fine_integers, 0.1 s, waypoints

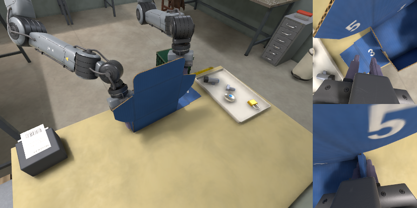R 638 -98 26, 51 2 -86, 4 -100 0, 12. L 588 163 99, 27 -4 -96, -66 -74 -15, 29. Base. Camera 974 -211 555, -54 36 -76, 52 86 4
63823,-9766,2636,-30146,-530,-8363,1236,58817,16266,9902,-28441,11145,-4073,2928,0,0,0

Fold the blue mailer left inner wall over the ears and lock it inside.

63739,-9840,2233,-30076,-648,-8658,307,58819,18348,9586,-29928,6408,-4881,1493,-34,35,-1
